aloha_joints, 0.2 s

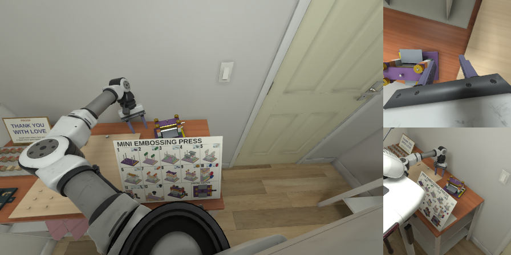R joints -51 95 93 74 72 102 140, 774 120 158, -29 -11 -95, -27 96 -3, 56. Torso joints 682. Base. Head -15 46. Camera 248 -21 654, 67 -18 -72, -26 -97 0
[-0.885, 1.661, 1.615, 1.295, 1.248, 1.777, 2.444, 0.51, 0.682, 0.000, 0.000, 0.000, -0.263, 0.802]

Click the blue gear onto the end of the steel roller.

[-0.935, 1.672, 1.676, 1.205, 1.182, 1.846, 2.566, 0.51, 0.681, 0.000, 0.000, 0.000, -0.261, 0.803]
